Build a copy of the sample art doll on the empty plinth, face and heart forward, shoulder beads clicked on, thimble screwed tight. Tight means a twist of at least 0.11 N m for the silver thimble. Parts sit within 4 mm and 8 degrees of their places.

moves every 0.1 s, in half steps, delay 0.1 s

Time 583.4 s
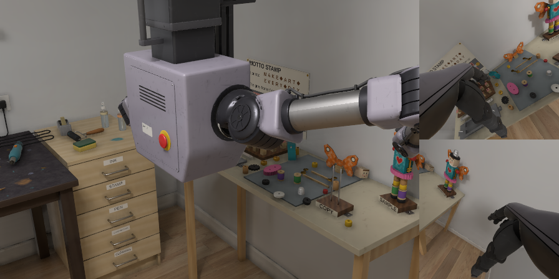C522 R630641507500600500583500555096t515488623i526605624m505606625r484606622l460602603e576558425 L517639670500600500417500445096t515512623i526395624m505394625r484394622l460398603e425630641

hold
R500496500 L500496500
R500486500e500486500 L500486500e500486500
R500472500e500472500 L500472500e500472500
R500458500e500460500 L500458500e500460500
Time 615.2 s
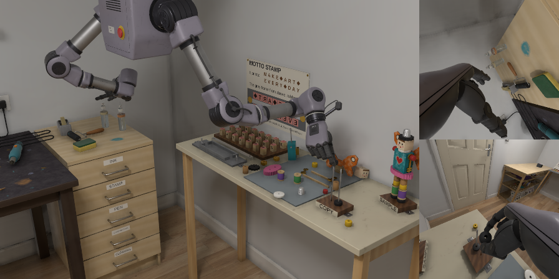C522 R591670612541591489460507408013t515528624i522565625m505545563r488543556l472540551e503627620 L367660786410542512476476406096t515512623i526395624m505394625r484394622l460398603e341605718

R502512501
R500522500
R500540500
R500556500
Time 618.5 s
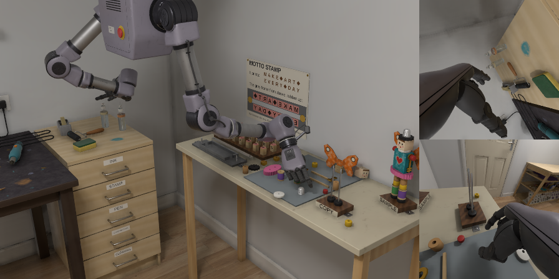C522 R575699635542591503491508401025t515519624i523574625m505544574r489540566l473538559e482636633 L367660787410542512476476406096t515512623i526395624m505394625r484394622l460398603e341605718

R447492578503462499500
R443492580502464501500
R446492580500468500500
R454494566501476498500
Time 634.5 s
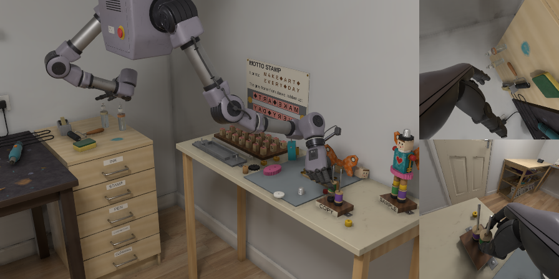C522 R592695612540591489459508409011t515528624i522564625m505545563r488543556l472540551e505628630 L367660787410542512476476406096t515512623i526395624m505394625r484394622l460398603e341605718

R500524500
R500512500
hold
hold
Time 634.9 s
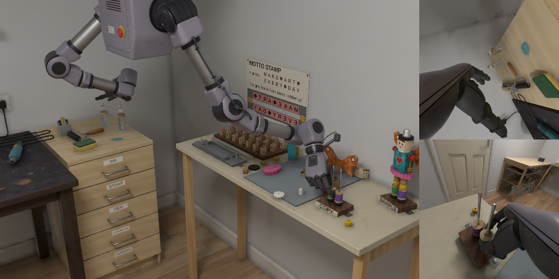C522 R592699612541591489459508409011t515528624i522564625m505545563r488543556l472540551e506627632 L367660786410542512476476406096t515512623i526395624m505394625r484394622l460398603e341605718

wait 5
Rt501506499i499494499
Rt500501500i500499500
Rt500499500i500501500
hold
Rt500499500i500501500
Rt500499500
Rt500495500i500505500m500500501r500500501
R498496499t500494500i500506500m500499505r500498505l500499504
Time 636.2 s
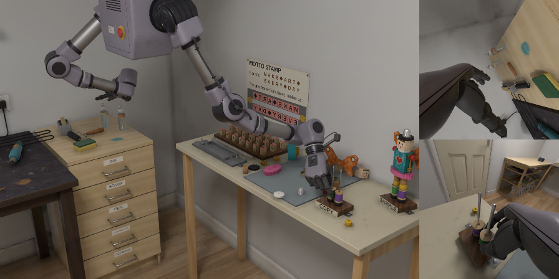C522 R592699612541591489459508409015t515526625i522566626m505545563r488543556l472540551e506627632 L367660786410542512476476406096t515512623i526395624m505394625r484394622l460398603e341605718

R488476500t500496500m500498507r500497506l501497505
R474456496500498500500m500499507r500498507l501498506
R459456471502486501500m500500506r500499505l500499504
R450470443502472504500r500500504l500500503
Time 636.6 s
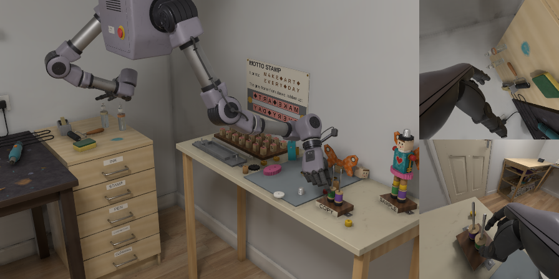C522 R588693612541591490460508409022t515521625i523572626m505543571r489540563l473537557e502629628 L367660787410542512476476406096t515512623i526395624m505394625r484394622l460398603e341605718

R449488426501462505500l500500502
R459502425500460504500m500500501
R480514428500462504500m500500501
R500518428500462504500
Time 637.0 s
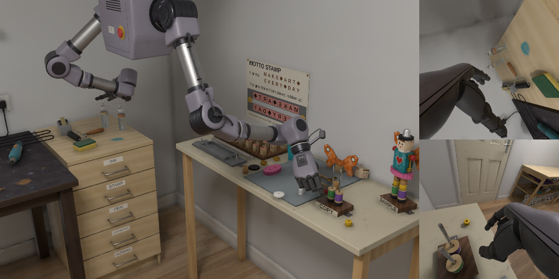C522 R578691597539592501485507401022t515521625i523572626m505544574r489540566l473538559e488627605 L367660786410542512476476406096t515512623i526395624m505394625r484394622l460398603e341605719

R527520435500462504500
R547522444500462504500
R569524455500462504500
R576524461500464504500
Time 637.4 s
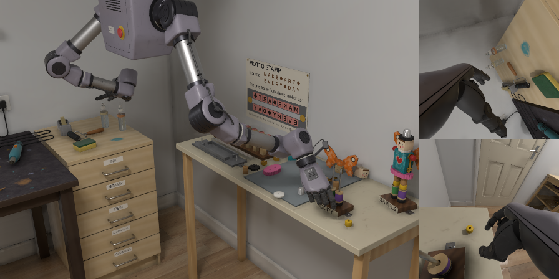C522 R585696585534593511512507401022t515521625i523572626m505544574r489540566l473538559e488621594 L367660786410542512476476406096t515512623i526395624m505394625r484394622l460398603e341605719

R566520471499474502500
R553514478500484500500
R529510487500492500500
hold
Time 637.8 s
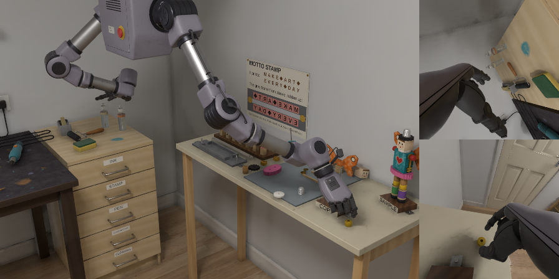C522 R597700579530594517529508405022t515521625i523572626m505544574r489540566l473538559e499620600 L367660787410542512476476406096t515512623i526395624m505394625r484394622l460398603e341605718

R500502500
hold
R502502501
R501516503498500499500
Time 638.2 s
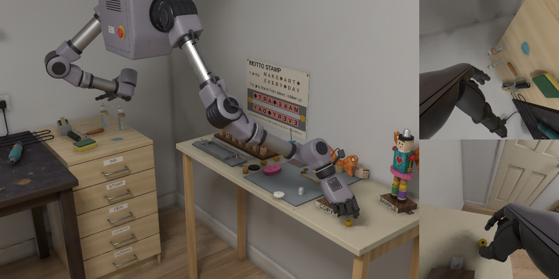C522 R598700579530594517530507405022t515521625i523572626m505544574r489540566l473538559e501620601 L367660787410542512476476406096t515512623i526395624m505394625r484394622l460398603e341605718

R501530503
R501538503
R500536500
R500530500
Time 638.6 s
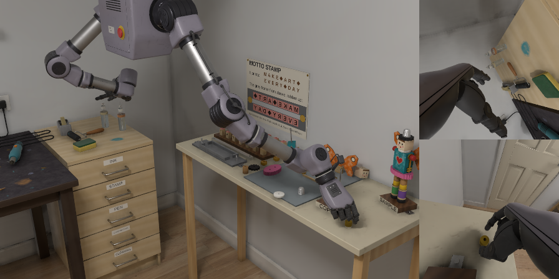C522 R598706579530594516530507405022t515521625i523572626m505544574r489540566l473538559e504621606 L367660786410542512476476406096t515512623i526395624m505394625r484394622l460398603e341605718

R499520502
R500510500
R500504500
hold
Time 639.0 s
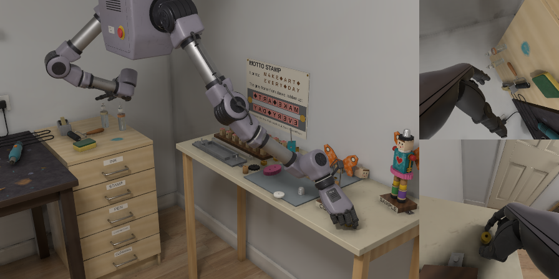C522 R598710579530594516530507405022t515521625i523572626m505544574r489540566l473538559e507622612 L367660787410542512476476406096t515512623i526395624m505394625r484394622l460398603e341605718

hold
Rt500502500i500497500
Rt500506500i499494500
hold
Rt500505500i499494500
Rt500505500i499494500
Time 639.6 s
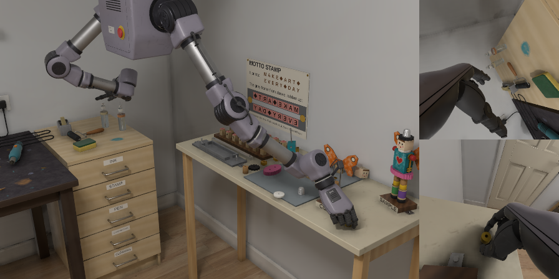C522 R598710579530594516530507405014t515526625i522567626m505544574r489540566l473538559e507622612 L367660786410542512476476406096t515512623i526395624m505394625r484394622l460398603e341605718

Rt500505500i499494500
Rt500505500i499493500
Rt501503499i500495498
Rt501507498i499491497m500500498r500500498l500500499
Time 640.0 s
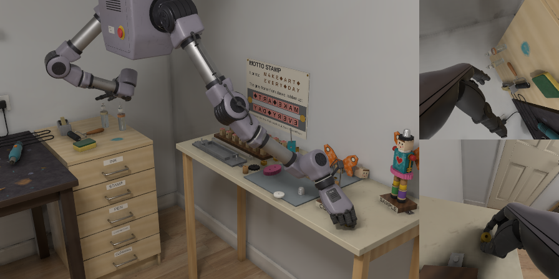C522 R598710579530594516530507405009t514529625i522562627m505544574r489540566l473538559e507622612 L367660786410542512476476406096t515512623i526395624m505394625r484394622l460398603e341605718

R500498500t502512496i499488495m500500497r500500497l500500497
R500476500500498500500t501510497i499491497m500500497r500500497
R500452504500494500500t502506499i500494498m500500497r500500497l500500498
R497428517500484500500t502505499i500495498m500500497r500500497l500500498
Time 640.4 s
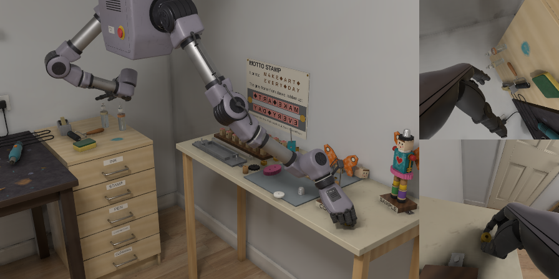C522 R598708580530594516530507405008t514529624i522561626m505544571r489540563l473538557e506622610 L367660787410542512476476406096t515512623i526395624m505394625r484394622l460398603e341605718

R500412532500474500500t502506499i499494498m500500497r500500497l500500498
R500404539500468500500t502508498i500492498m500500497r500501497l500500498
R499404541500466500500t502509497i499491497m500500497l500501498
R499404541502464501500t502510497i499490496m500500497r500501498l500501498
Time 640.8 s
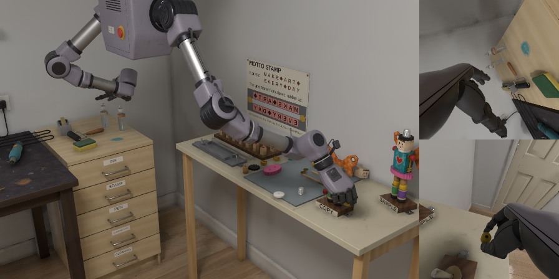C522 R598691585528594520544506411009t514529624i522561626m505544568r489540559l473538554e496617592 L367660786410542512476476406096t515512623i526395624m505394625r484394622l460398603e341605719

R499408541502464501500t502511497i499489496m500500497r500501498l500501498
R500416551502466501500m500501498
R498434559502468501500m500501498r500501499l500501499
R499468557502478501500r500501499l500501499
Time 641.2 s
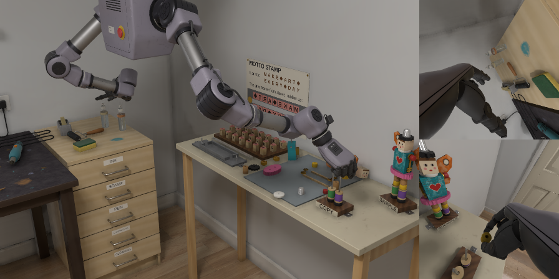C522 R597670596521594527567506426008t514529624i522561625m505544564r488542557l473539552e495599575 L367660786410542512476476406096t515512623i526395624m505394625r484394622l460398603e341605719

R499498546502486501500
R499510530t502509498i499491497l500501499
R501504510t502506499i499495499
Rt502505499i500496499m500500502r500500501l500500501
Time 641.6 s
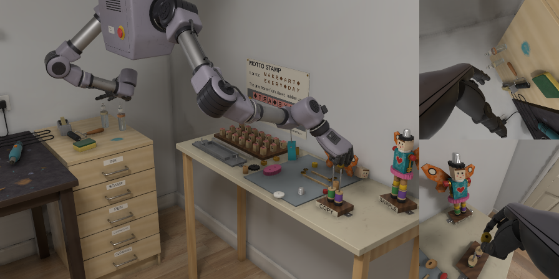C522 R596669604518594529573507432009t514529624i522561625m505545563r488543556l472540551e495602577 L367660787410542512476476406096t515512623i526395624m505394625r484394622l460398603e341605718

Rr500499502l500499502
Rm500499503r500499503
R501502498l500499502
R501506498
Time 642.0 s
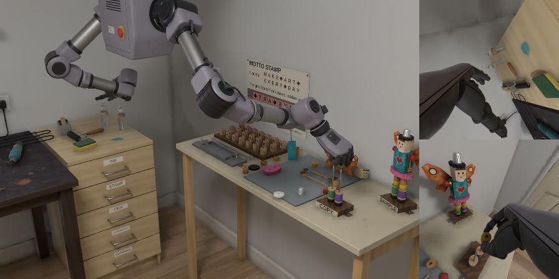C522 R597669604518594529573507432009t515529624i522562626m505544565r488542558l472539552e495602577 L367660786410542512476476406096t515512623i526395624m505394625r484394622l460398603e341605718

R503512499
R502520501
R500530500
R498542499
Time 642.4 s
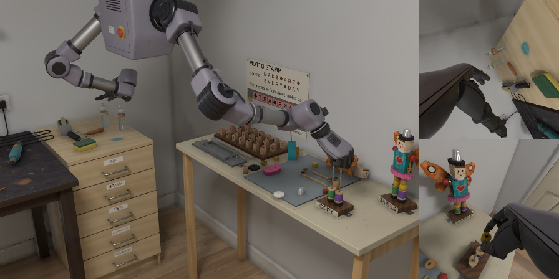C522 R597671604518594529573507432009t515529624i522562626m505544566r488542559l473539554e494605579 L367660786410542512476476406096t515512623i526395624m505394625r484394622l460398603e341605718

R500558500
R500568500
R500570500i500494498m500500501
R500556500t501507499i500493498m500501500
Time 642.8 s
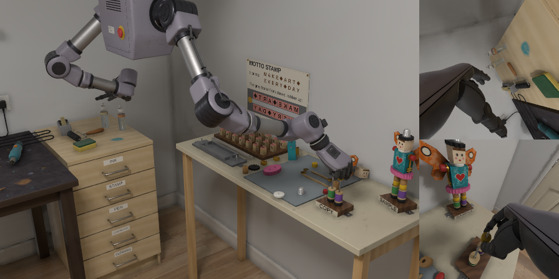C522 R597685604518594529573507432009t515529624i522562626m505544566r488542559l473539554e493616590 L367660787410542512476476406096t515512623i526395624m505394625r484394622l460398603e341605718

R500542500t501506499i500494498r500500499l500500499
R499526502t501507498m500500499
R500512500t501505499i500495499
Rr500500501
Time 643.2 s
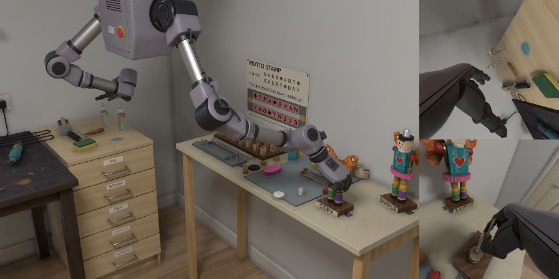C522 R597692604518594529573507432009t515529624i522561625m505544566r488542558l473539553e493619594 L367660787410542512476476406096t515512623i526395624m505394625r484394622l460398603e341605718

Rm500500501l500500501
hold
Rt501504499i500496499
Rt500501500i500499500m500500499l500500499
Rt500499500i500501500
hold
Rt500499500i500501500
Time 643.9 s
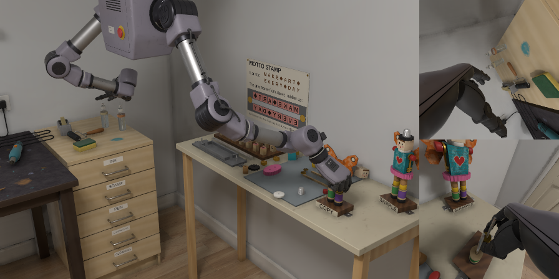C522 R597693604518594529573507432010t514528624i522562626m505544566r488542559l473539553e493619595 L367660786410542512476476406096t515512623i526395624m505394625r484394622l460398603e341605718

Rt500499500i500501500
Rt500497500i500503500
Rt501494500i501508500m500500503r500499502l500499502
R499496497t501493500i501508500m500499505r500499504l500499504
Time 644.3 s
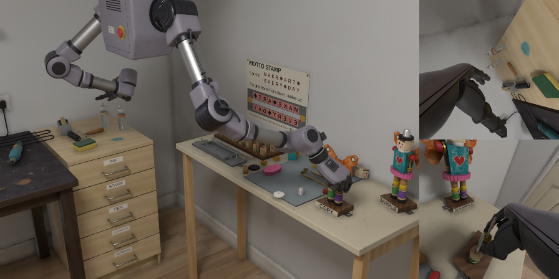C522 R597693604518594529573507432014t514525624i522565626m505544566r488542559l473539553e493619595 L367660787410542512476476406096t515512623i526395624m505394625r484394622l460398603e341605718

R494474490t500496500m500500506r500499505l500499505
R490446482t500499500m500500505r500499504l500500504
R486416473l500500503
R482402475m500500502r500500502
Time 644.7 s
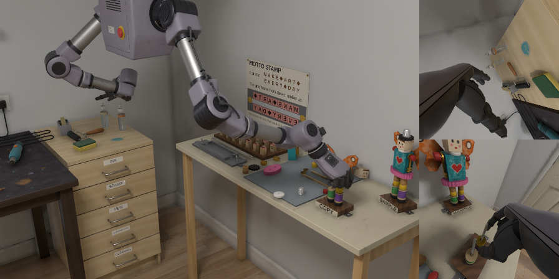C522 R595682601519594529573506432022t515521624i523572626m505544573r489540565l473538559e491611584 L367660787410542512476476406096t515512623i526395624m505394625r484394622l460398603e341605719

R480408507r500500501
R482428543501498503500m500500501
R489470577499496502500
R499512597500496500500
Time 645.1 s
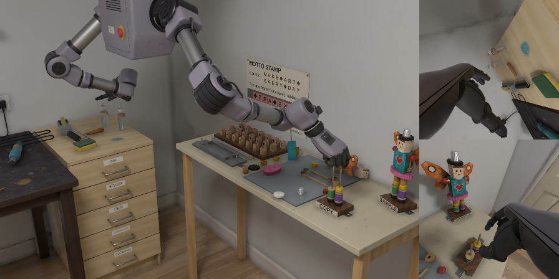C522 R592668605518594528573506432022t515521624i523572626m505544574r489540566l473538559e493598573 L367660786410542512476476406096t515512623i526395624m505394625r484394622l460398603e341605719

R502536610502496501500
R504540611500496500500
R505542610500496500500
R503544609500496500500
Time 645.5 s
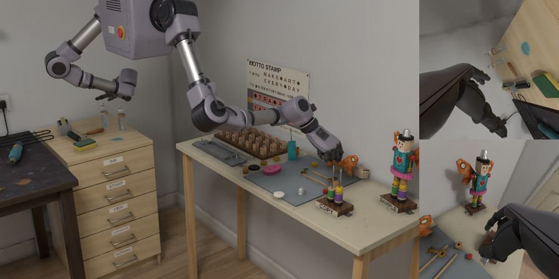C522 R592675627517594529575506434022t515521624i523572626m505544574r489540566l473538559e490620593 L367660786410542512476476406096t515512623i526395624m505394625r484394622l460398603e341605718

R504540607500496500500
R504540607500496500500
R504542607500496500500
R504542607500496500500
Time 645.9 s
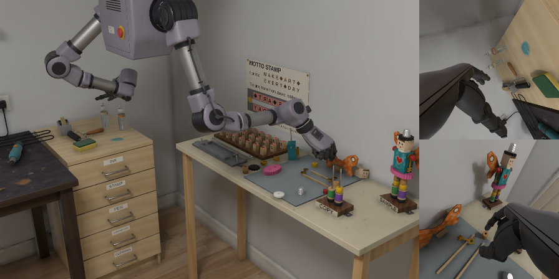C522 R593684650516594530577507437022t515521624i523572626m505544574r489540566l473538559e489632620 L367660786410542512476476406096t515512623i526395624m505394625r484394622l460398603e341605718

R504540607501496498500
R504540607501496498500
R504542604
R505540603500498500500
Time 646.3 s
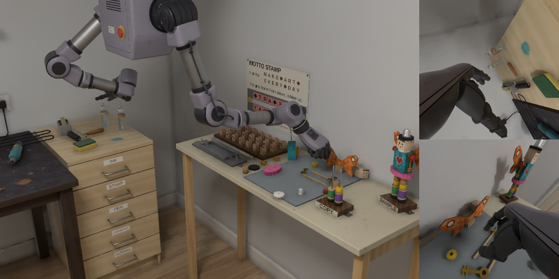C522 R595693675515594530579507439022t515521624i523572626m505544574r489540566l473538559e492634647 L367660786410542512476476406096t515512623i526395624m505394625r484394622l460398603e341605718

R504532584500498500500
R502522559
R500512528
R499504509
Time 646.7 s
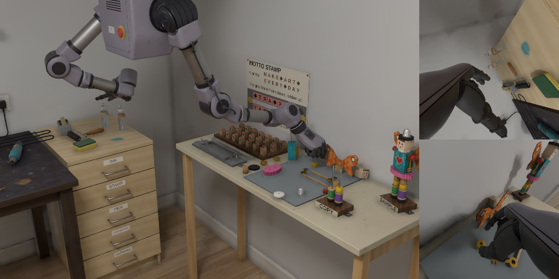C522 R595698688515594530580507440022t515521624i523572626m505544574r489540566l473538559e495631657 L367660787410542512476476406096t515512623i526395624m505394625r484394622l460398603e341605718

hold
hold
R500516500
R498532499501498498500
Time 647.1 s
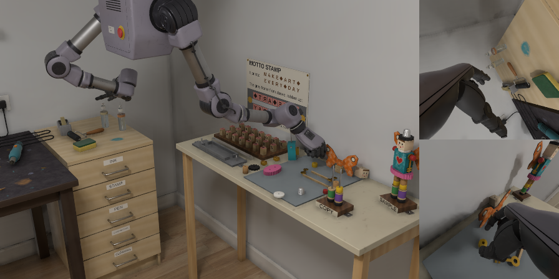C522 R595700689515594530580507440022t515521624i523572626m505544574r489540566l473538559e496631658 L367660786410542512476476406096t515512623i526395624m505394625r484394622l460398603e341605718

R499538497
R499536497
R500528500
R500520500
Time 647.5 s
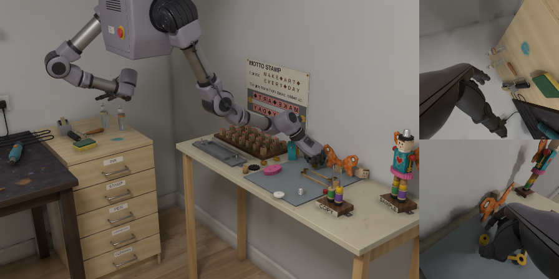C522 R595707689515594531580506441022t515521624i523572626m505544574r489540566l473538559e498629659 L367660787410542512476476406096t515512623i526395624m505394625r484394622l460398603e341605718

R500512500
hold
hold
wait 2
R500500500t500504500i500495500
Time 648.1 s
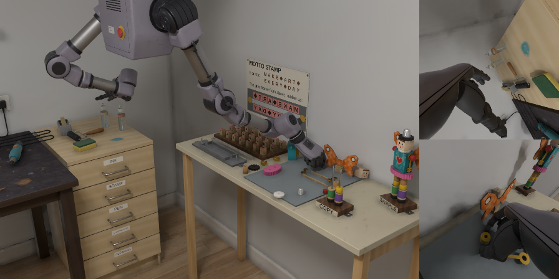C522 R595708689515594531580506441022t515521624i523572626m505544574r489540566l473538559e499629659 L367660786410542512476476406096t515512623i526395624m505394625r484394622l460398603e341605718

Rt500505500i499494500
Rt500505500i499493500
Rt500504500i499493500
Rt500504500i499493500
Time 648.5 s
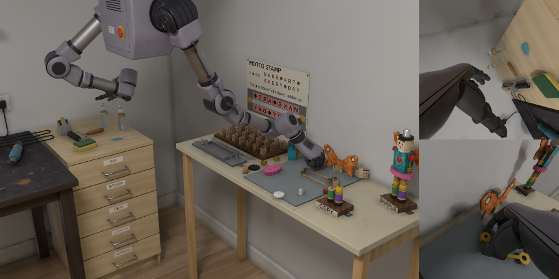C522 R595708689515594531580506441014t515526624i522565626m505544574r489540566l473538559e499629659 L367660786410542512476476406096t515512623i526395624m505394625r484394622l460398603e341605718

Rt500504500i499493499
Rt500501500i500496499
Rt501505499i500494498m500500499
Rt501510497i499491496m500500497r500500497l500500498
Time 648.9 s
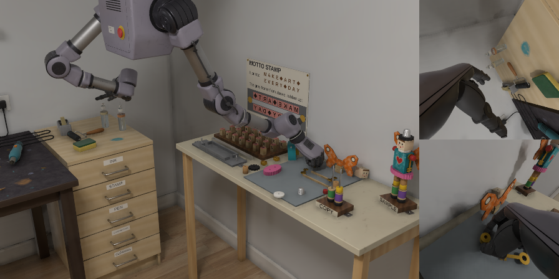C522 R595708689515594531580507441010t515527625i522560626m505544574r489540566l473538559e499629659 L367660786410542512476476406096t515512623i526395624m505394625r484394622l460398603e341605718

R501496498t501509497i499492497
R500476493499504502500t501505499i500495499m500500497r500500497l500500497
R497456477499510502500m500500497r500500497
R495446449500520500500t502505499i500494498m500500497l500500498
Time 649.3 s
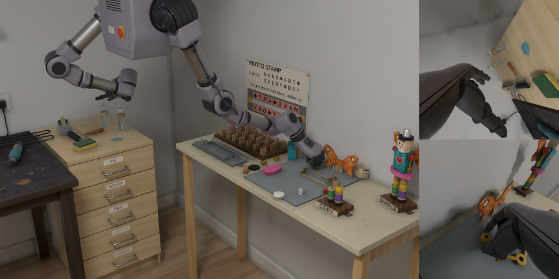C522 R595705687515594530579507439009t514528624i522561626m505544571r489540563l473538557e498630659 L367660787410542512476476406096t515512623i526395624m505394625r484394622l460398603e341605718

R494448420500530500500t501507498i499493497m500500497r500501497l500500498
R496450409500536500500t501509498i499492497m500500497l500500498
R496452409499538502500t501510498i499491497m500500497r500501497l500501498
R495454414499538502500t502511498i499490497m500500497l500501498
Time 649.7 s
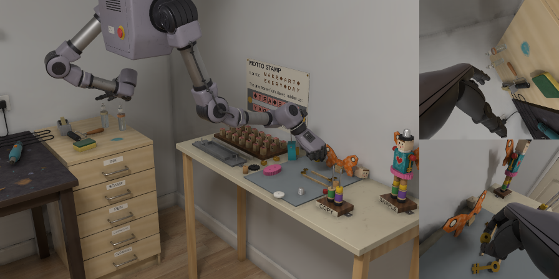C522 R594694671522594527564507424009t514528624i522560625m505544567r488541559l473538554e492633650 L367660786410542512476476406096t515512623i526395624m505394625r484394622l460398603e341605719

R496456416500540500500t502511497i499489496r500501498l500501498
R497458419500540500500t503511497m500501498r500501498l500501498
R497458422500540500500i499488496
R496460424499538502500r500501499l500501499
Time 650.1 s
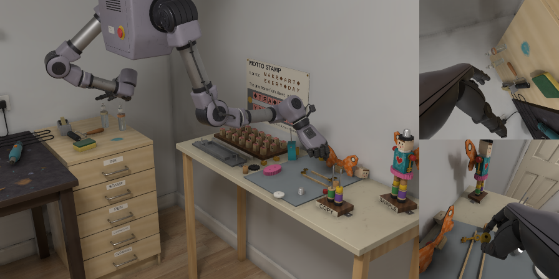C522 R593685654528594520540507409009t514529624i522560625m505544564r488542556l472539552e492634640 L367660786410542512476476406096t515512623i526395624m505394625r484394622l460398603e341605718

R497460422499538502500
R499458418499540502500
R498456420497540501500
R497454415497540501500
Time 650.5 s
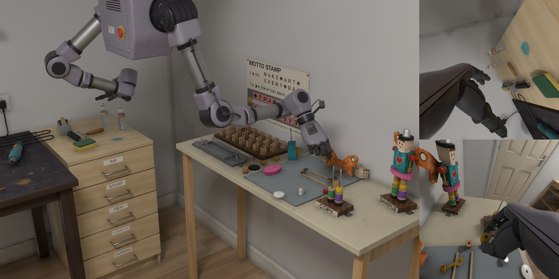C522 R592676637532594512514508401009t515529624i522560626m505545563r488543556l472540551e495632631 L367660786410542512476476406096t515512623i526395624m505394625r484394622l460398603e341605719

R496454412500538500500
R498452406500538500500
R497458410499534502500
R498492436499524502500
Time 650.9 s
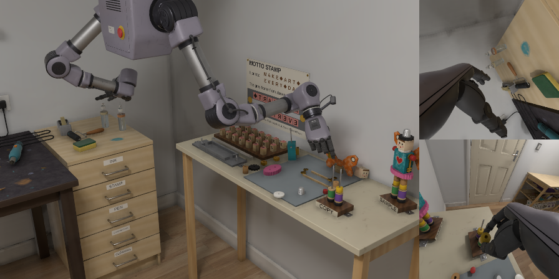C522 R591666616534594501484507402009t515529624i522560626m505545563r488543556l472540551e501626615 L367660786410542512476476406096t515512623i526395624m505394625r484394622l460398603e341605719

R500524468500514500500t502509498i499490497m500500499
R498528492t502506499i499494498
Rt502505499i500495498m500500501r500499502l500500501
Rt502505499m500499503l500499502
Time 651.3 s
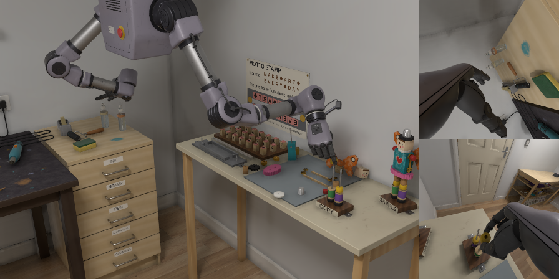C522 R591669612534594499478507403010t515528624i522560626m505545563r488543556l472540551e502625614 L367660787410542512476476406096t515512623i526395624m505394625r484394622l460398603e341605718

R500500500r500499502
Rm500500502r500500502
R501502498499500502500
R502506497
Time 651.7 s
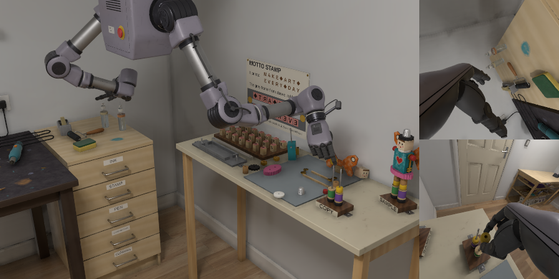C522 R591669612534594499478507403009t515528624i522561625m505544566r488542559l473539553e502625614 L367660786410542512476476406096t515512623i526395624m505394625r484394622l460398603e341605718

R502512497
R501520498
R500530500
R500540500
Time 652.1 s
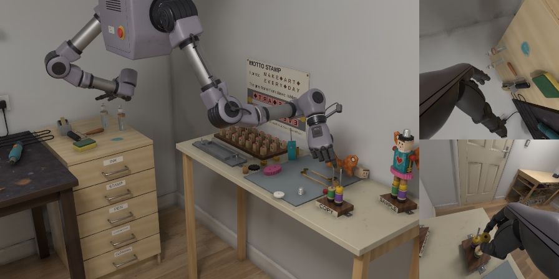C522 R591673611533594499478507403010t515528624i522561625m505544566r488542559l473539553e502626615 L367660786410542512476476406096t515512623i526395624m505394625r484394622l460398603e341605718

R500556500
R500570500
R499568502
R499556502t500507498i499494498l500500501
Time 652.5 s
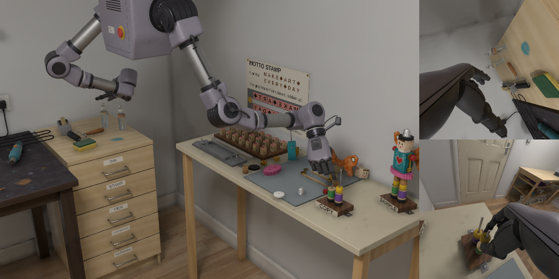C522 R591685611533594499478507403010t515528624i522560625m505544566r488542559l473539553e502627620 L367660787410542512476476406096t515512623i526395624m505394625r484394622l460398603e341605718

R500542500t500508498i499493498r500500499l500501500
R500526500t501509498i499491498m500500499r500500498l500501499
R500512500t502507498i499492498m500500498
Rt502505499i500495498m500500499
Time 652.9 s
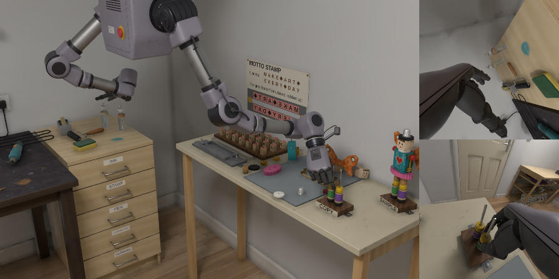C522 R591693612533594499478507403009t514528624i522560626m505544565r488542558l472540553e502628624 L367660786410542512476476406096t515512623i526395624m505394625r484394622l460398603e341605718

Ri500494498m500500501r500500501l500499500
Rt502507499m500500501
Rt501505499i499495499l500499501
Ri500496499
Rt500501500i500498500
Rt500499500i500500499l500501499
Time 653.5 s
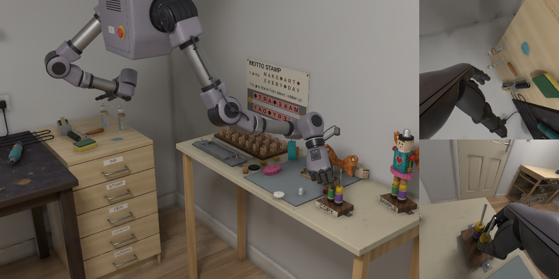C522 R591693612534594499478507403010t515528624i522561626m505544565r488542558l473539553e502628624 L367660786410542512476476406096t515512623i526395624m505394625r484394622l460398603e341605718

hold
Rt500499500i500501500
Rt500499500i500501500
Rt500497500i500503500
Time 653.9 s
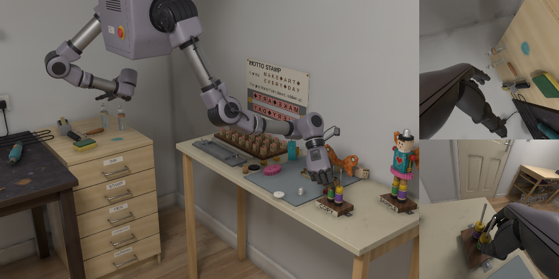C522 R591693611533594499478507403012t515526624i522562625m505544565r488542558l472540552e502628624 L367660786410542512476476406096t515512623i526395624m505394625r484394622l460398603e341605718

Rt500494500i501508500m500499502r500499502l500499502
R499496502t500494500i501509500m500499505r500498504l500499504
R489482507500496500500t501497500m500500506r500499505l500498505
R477470519500490500500m500500506r500499505l500499504
